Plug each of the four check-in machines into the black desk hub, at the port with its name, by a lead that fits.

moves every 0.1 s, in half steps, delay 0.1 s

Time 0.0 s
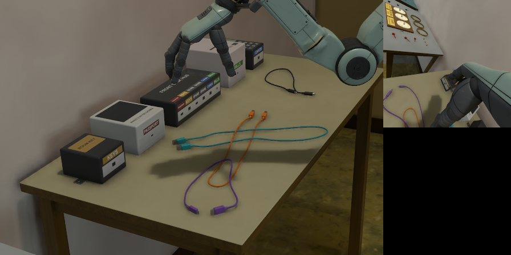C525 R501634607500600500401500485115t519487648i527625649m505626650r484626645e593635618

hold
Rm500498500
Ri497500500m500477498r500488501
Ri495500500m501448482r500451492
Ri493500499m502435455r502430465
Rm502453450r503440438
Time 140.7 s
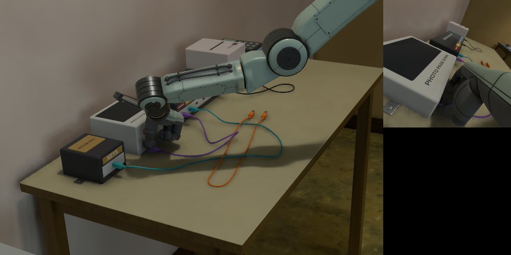C525 R467702651477596513550500586006t523538628i524575631m508552589r487548580e552628620

R506504507
R509504510
R509504510
R507506510
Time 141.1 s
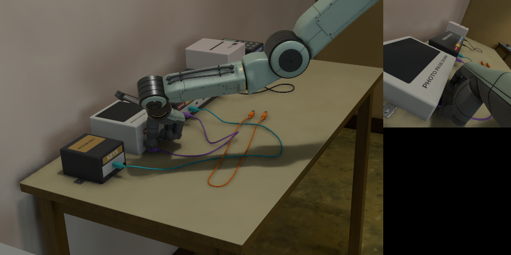C525 R468702653477596513550500586006t522538629i524575631m508552589r487548580e553629621

R507506508
R506506507
R506506507
hold
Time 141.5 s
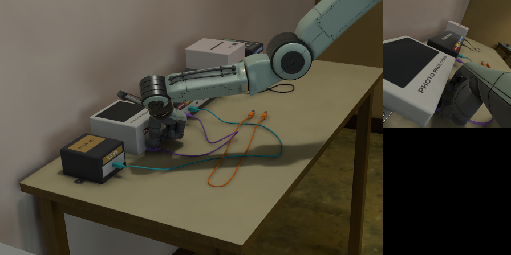C525 R470703655477597513550500586006t522539629i524575631m508552589r487548580e555631622

hold
hold
R498494494501500498500
R494484487t500499500
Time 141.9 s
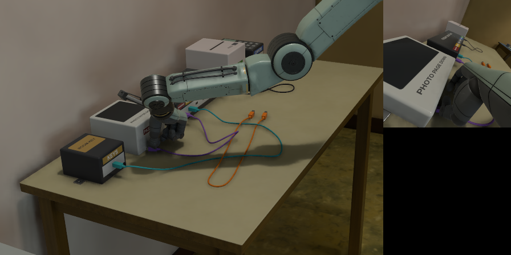C525 R470703655478597513550500586006t522538629i524575631m508552589r487548580e555631622

R486486473
R480494460
R476500455
R476502459
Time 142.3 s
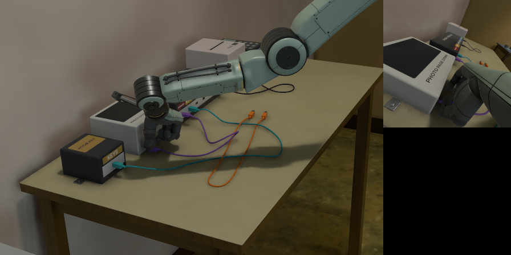C525 R466701647478597514550499586007t522538629i524575631m508552589r487548580e549624618

R484506473
R493508490
R499508496
R500506500
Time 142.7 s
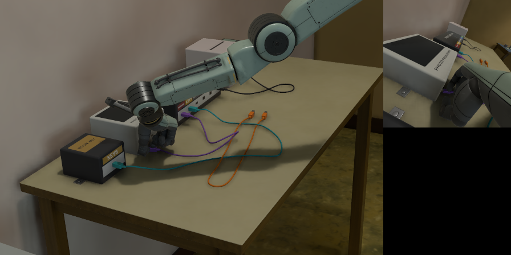C525 R463702643478597514550499586007t522538629i524575630m508552589r487548580e544617615

R502506501
R504506505
R507504508
R509504510
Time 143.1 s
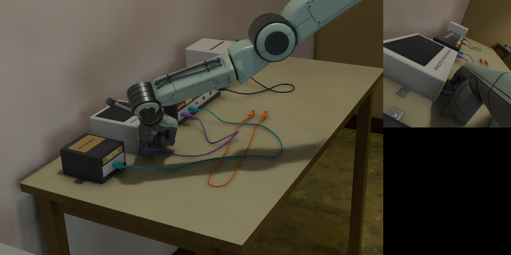C525 R464703644478597514550499586006t522538629i524573629m508552589r487548580e545618616

R510506512i499502502
R507506510
R506506507i499503503
hold
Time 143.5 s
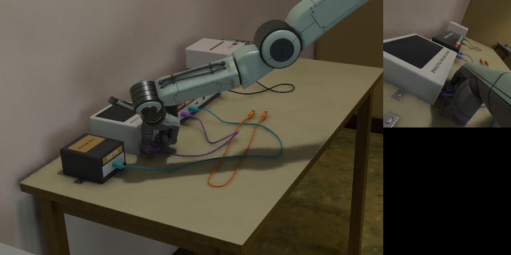C525 R465703646478597514550499587006t522538629i524573629m508552589r487548580e547622617

R503506503i499504503
hold
Ri499505503
hold
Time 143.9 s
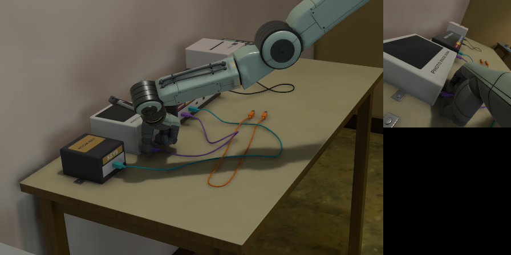C525 R465703646478597514550499586006t522538629i524573629m508552589r487548580e547622617

hold
Ri498505504
hold
hold
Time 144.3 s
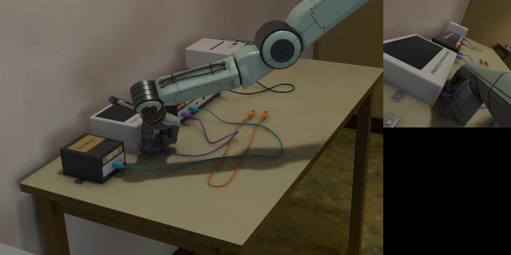C525 R465702646478597514550499586007t522538629i524575630m508552589r487548580e547622617

R506510507
R508508512498500501500
R508500514i500497498
R508498514i501496497
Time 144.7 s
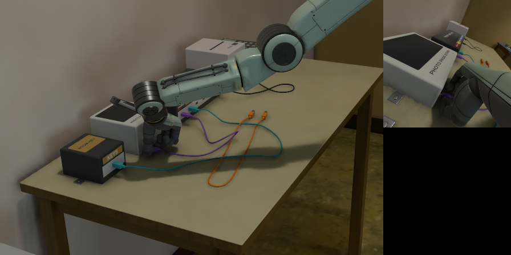C525 R466704648478597513550500586009t522538629i523578634m508552589r487548580e549624618

R507498510t500501500
R505500509
R505502509
R505500511
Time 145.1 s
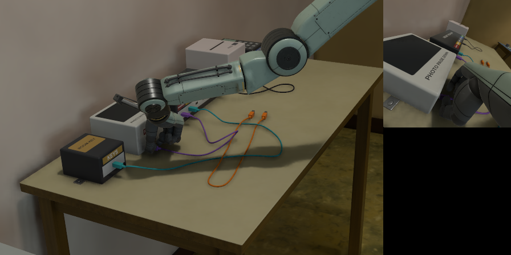C525 R468704650478597513550500587006t522538629i524575631m508552589r487548580e552627619

R504500507
hold
hold
R503492497
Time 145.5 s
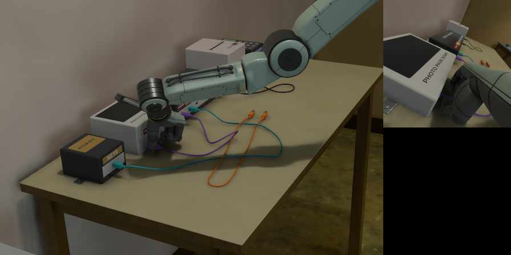C525 R468704651478597513550500586006t522538629i524575631m508552589r487548580e553629620

R509484495
R520480490501496502500
R529480485502492501500
R524486489
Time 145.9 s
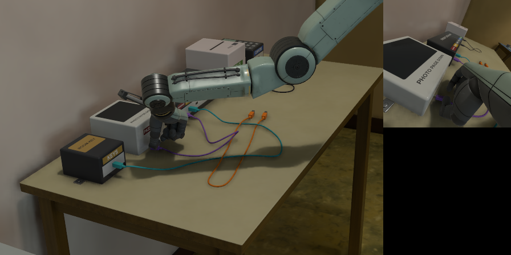C525 R471700649477596513548500587006t522538629i524575631m508552589r487548580e557633620

hold
hold
hold
R514482490502500501500
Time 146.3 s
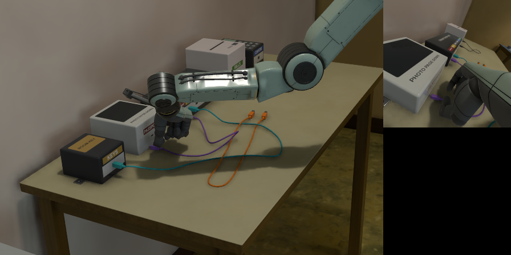C525 R473699649477596513547499588006t522538629i524575631m508552589r487548580e561637619

R529462477507500502500
R534448465515500508500
R532442459522500512500
R540454457529500514500
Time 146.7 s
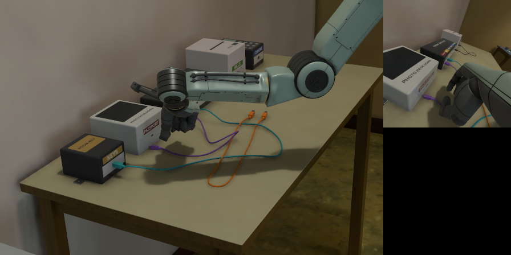C525 R479690643472594520547495588006t522538629i524575631m508552589r487548580e567642616

R550470456532500516500
R559482454530498516500
R562484455528496517500
R556482463525496516500
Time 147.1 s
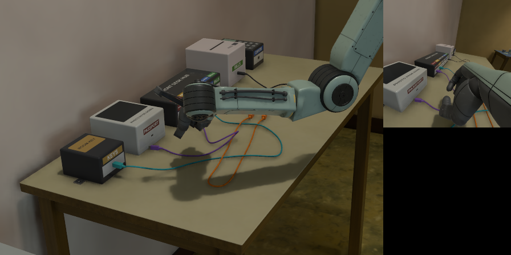C525 R491682633460582542547479586006t522538629i524575631m508552589r487548580e584651609

R545482468522496512500
R533486476517498510500
R524492483512498507500
R514496492507498504500
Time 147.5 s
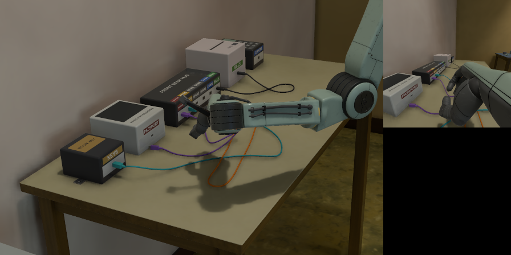C525 R499678627453572551547472584006t522538629i524575631m508552589r487548580e592654608

hold
R500500500
hold
B501500501
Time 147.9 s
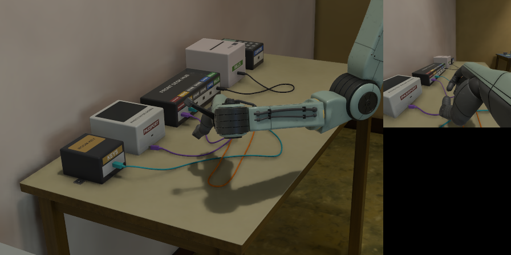C525 R499678627452571552547471583006t522538629i524575631m508552589r487548580e593654608

B509500509
B522500523
B534501536
R491506498 B539501542
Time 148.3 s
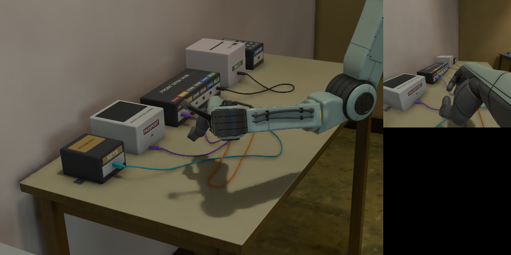C525 R491678618449571548541471586006t522538629i524575631m508552589r487548580e586654605

B537501539
B527501529
B512500514
hold
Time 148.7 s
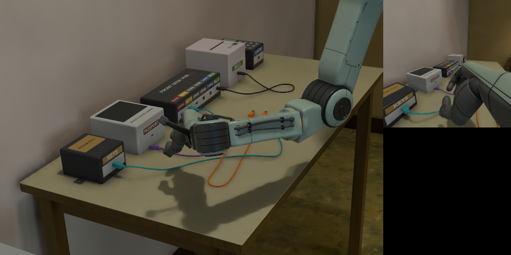C525 R479679605445571544534471590006t522538629i524575631m508552589r487548580e576654601

hold
hold
hold
hold
